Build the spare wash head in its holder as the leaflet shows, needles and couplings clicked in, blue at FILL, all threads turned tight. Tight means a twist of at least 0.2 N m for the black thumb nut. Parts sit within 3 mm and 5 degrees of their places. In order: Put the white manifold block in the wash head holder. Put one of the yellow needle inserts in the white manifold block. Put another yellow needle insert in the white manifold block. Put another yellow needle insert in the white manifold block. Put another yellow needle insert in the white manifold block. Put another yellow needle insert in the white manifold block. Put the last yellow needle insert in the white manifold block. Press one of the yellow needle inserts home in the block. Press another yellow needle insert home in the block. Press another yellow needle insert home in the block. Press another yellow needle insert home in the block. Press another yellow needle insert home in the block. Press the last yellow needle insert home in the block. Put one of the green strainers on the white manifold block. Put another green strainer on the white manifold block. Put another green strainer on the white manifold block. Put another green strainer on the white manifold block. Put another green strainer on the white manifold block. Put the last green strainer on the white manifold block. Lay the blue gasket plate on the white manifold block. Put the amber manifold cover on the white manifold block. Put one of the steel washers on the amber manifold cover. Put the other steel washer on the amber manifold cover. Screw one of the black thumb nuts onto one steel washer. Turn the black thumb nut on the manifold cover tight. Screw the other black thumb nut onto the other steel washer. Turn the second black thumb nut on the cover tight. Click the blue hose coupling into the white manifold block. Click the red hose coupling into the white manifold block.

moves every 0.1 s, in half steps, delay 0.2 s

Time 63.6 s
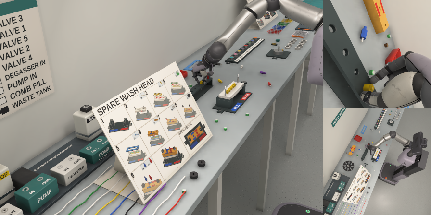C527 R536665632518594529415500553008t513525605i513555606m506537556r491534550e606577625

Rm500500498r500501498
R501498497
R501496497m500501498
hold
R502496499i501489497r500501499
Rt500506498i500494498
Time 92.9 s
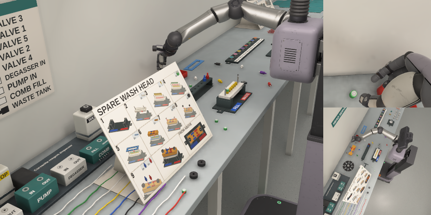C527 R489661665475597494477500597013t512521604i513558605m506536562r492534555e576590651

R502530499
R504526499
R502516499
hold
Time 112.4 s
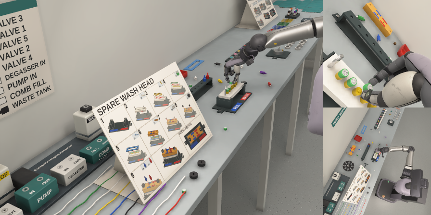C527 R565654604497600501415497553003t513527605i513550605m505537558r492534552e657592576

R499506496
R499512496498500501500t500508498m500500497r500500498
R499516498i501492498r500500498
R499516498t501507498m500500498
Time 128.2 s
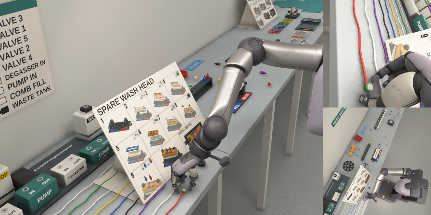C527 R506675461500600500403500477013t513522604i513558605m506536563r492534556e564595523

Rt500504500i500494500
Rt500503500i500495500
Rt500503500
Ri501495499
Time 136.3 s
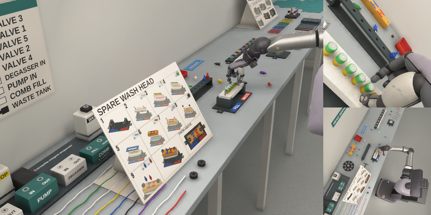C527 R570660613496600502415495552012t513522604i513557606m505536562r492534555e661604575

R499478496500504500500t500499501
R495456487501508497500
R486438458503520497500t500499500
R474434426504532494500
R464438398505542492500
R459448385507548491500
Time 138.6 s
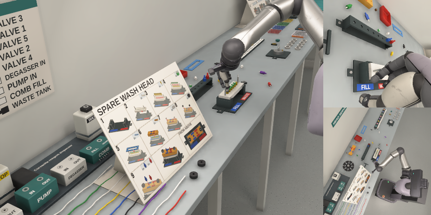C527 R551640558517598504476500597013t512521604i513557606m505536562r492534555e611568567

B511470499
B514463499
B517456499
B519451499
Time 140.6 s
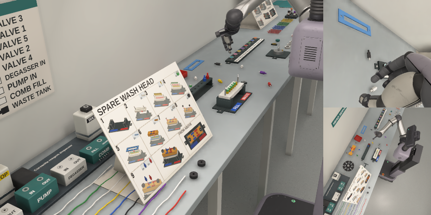C527 R571641666517598504478500597013t512521604i513557606m505536562r492534555e632568673

hold
hold
R480498487 B500499500
R457502478
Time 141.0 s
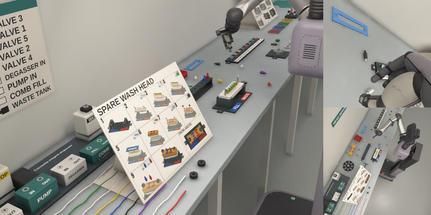C527 R572640670517598504478500597013t512521604i513557606m505536562r492534555e633568677

R425512463
R400524447
R383536437
R378546436
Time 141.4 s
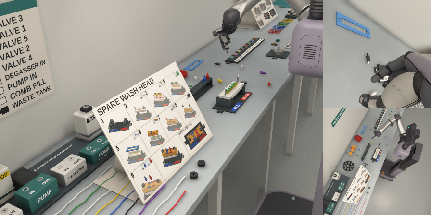C527 R565641666517598504478500598013t512521604i513557606m505536562r492534555e622569672

R380554436
R383560437
R388568439501498502500
R399574445
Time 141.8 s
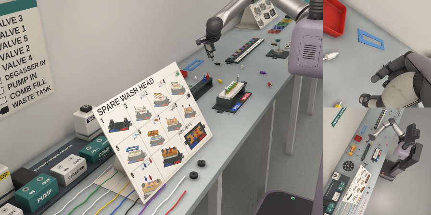C527 R545649657518598504478500598013t512521604i513557606m505536562r492534555e603577661

R426572458
R451562474
R475542486
hold
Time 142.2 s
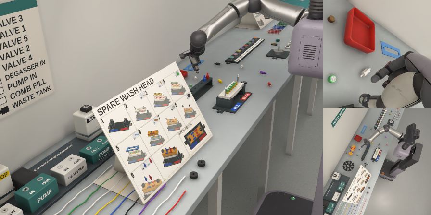C527 R530661649518598504477500597013t512521604i513557606m505536562r492534555e592589650

hold
hold
hold
hold
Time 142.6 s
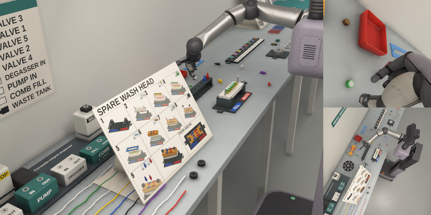C527 R527665648517598504477500597013t512521604i513557606m505536562r492534555e591591648

hold
R502498499
hold
R502498499
hold
R502498499
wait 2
R494522502
R490544506
R487560505
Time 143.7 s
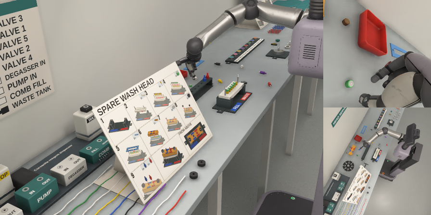C527 R527665648517598504477500597013t512521604i513557606m505536562r492534555e591591649

R491560504
R496542501
hold
hold
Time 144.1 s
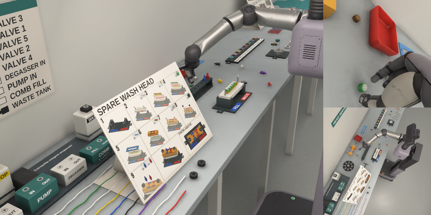C527 R526675649517598504477500597013t512521604i513557606m505536562r492534555e589598647

Rt500504500i500494500
Rt500505500
Ri501493499
Rt500504500i501495499
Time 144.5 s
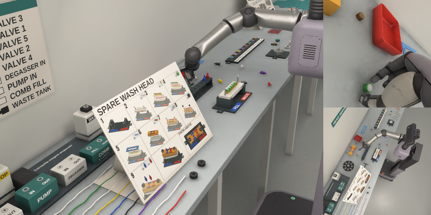C527 R525675649517598505477499597009t513524604i512555606m505536562r492534555e589599646

Rt500504500
Rt501500500
Rt501504499i501494499m500500499r500500499
Rt501507497i501491497m500500497r500500497
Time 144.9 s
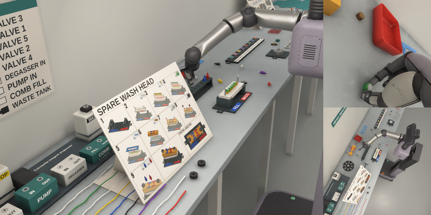C527 R525675649517598504477500597004t513527605i513551605m505536562r492534555e589599646

hold
Rt500508498m500500497
Rt500505499i501495499m500500497r500500498
Rt500503500i501497500r500500498
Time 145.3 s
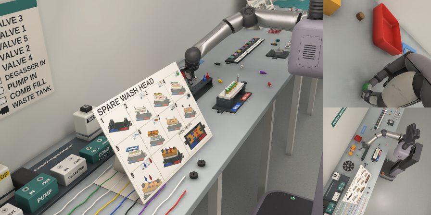C527 R525675649517598504477500597003t513527604i513549605m505537559r492534552e589599646

Rm500500498
Rt500505499i500497499r500501499
Ri500496498
R499490498500498500500t501507498i501495498m500500499r500501499
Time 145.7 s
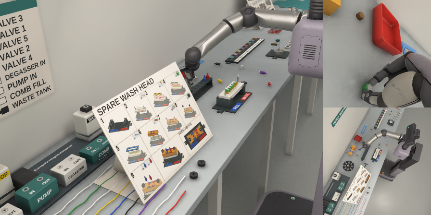C527 R526675649517598504477500597004t513527604i514549605m505537557r492534551e589599646

R501468497500496500500t501504499i501497499
R510438492500490500500i500497499
R526410483500480500500m500500501r500500501
R546396469502470499500
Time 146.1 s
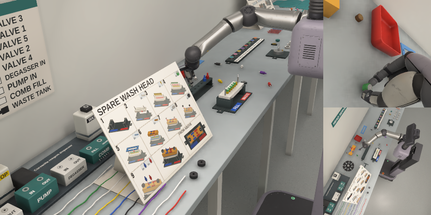C527 R526671649517598505475500597003t513527604i514549605m505537556r492535550e589596647

R566396455503464501500
R582408442503460501500
R595422435503458501500
R605436428502456499500t500505499i501495499r500500499
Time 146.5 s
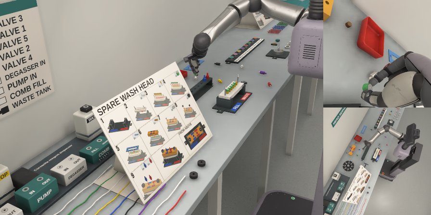C527 R533657644515598508460499592003t513527604i513549605m505537557r492535551e594584652

R610450424502456499500t500506498i501494498m500500499
R613464421502454499500t500507498i501493498m500501498r500500498e550450519
R617480420500454500500t501508498i501492498m500500498
R614500423500454500500m500500498r500501498
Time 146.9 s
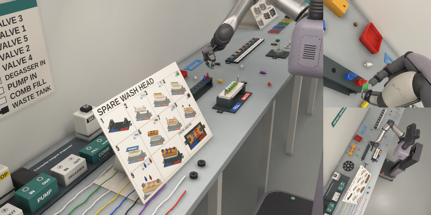C527 R551646631512598513437497577003t512528604i513549605m505537556r492535550e606568657

R609522427500456500500i501492497m500500498
R588538440500462500500
R560548457500472500500t500506498i501494497
R534544476500482500500t500504499i500496499
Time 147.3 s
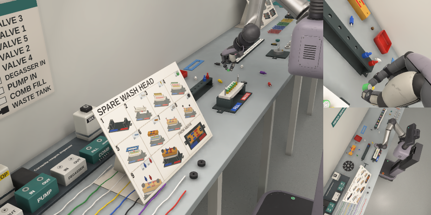C527 R568648619507598516419496559003t513528604i513548605m505537554r492536548e609564657

R517530489i500497499m500500502r500499501
R507514495m500500503r500499502
hold
hold
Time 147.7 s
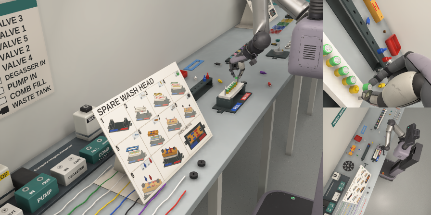C527 R572654616506598517415496553003t512527604i513549605m505537554r492536548e607566655

hold
hold
hold
R497500499
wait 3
R500506500
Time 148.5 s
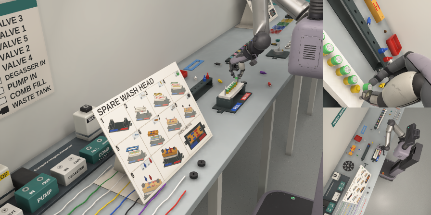C527 R572654616506598517415496553003t512527604i513549605m505537556r492535550e606566655

R500514500
R498518501
R498518501
R499516498
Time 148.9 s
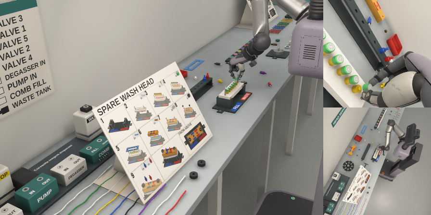C527 R572656617506598517415496553003t512527604i513549605m505537556r492535550e606567655

R499514498
R501512497
R500510500t501503499m500500501r500500501
R500508500t500501500i500499500m500500501
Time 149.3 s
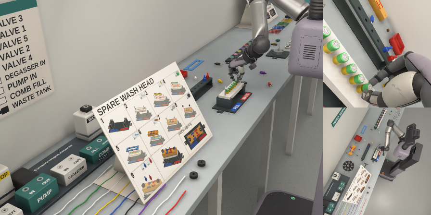C527 R572659617506598517415496553003t512527604i513549605m505537556r492535550e604569654

Rt500499500i500501500m500500499r500500499
Rt500498500i500502500m500500499r500500499
Rt500496500i500504500
Rt500495500i499505500
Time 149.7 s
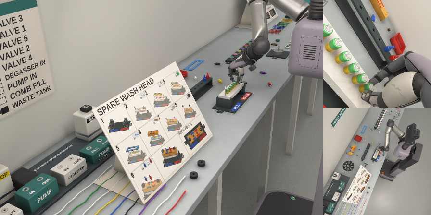C527 R572660617506598517415496553005t512526604i513550605m506537556r492535549e604569654

Rt500497500m500500501r500500501
Ri499503500m500500502r500499504
Ri500502500m500501503
Rm500501503r500499504
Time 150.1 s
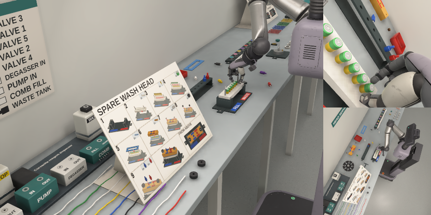C527 R572660617506598517415496553011t512522604i512555605m506537557r492535551e603569654

Rm500500502r500500503
Rm500500502r500500502
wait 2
R501486497m500500501
R501474497
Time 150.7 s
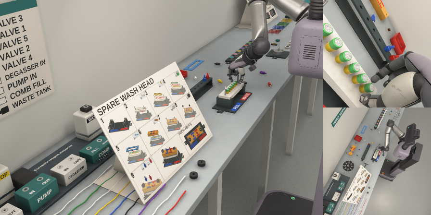C527 R572660617506598517415496553013t512522604i513557605m506538560r492534555e603569654

R499474498
Rm500499501
hold
hold
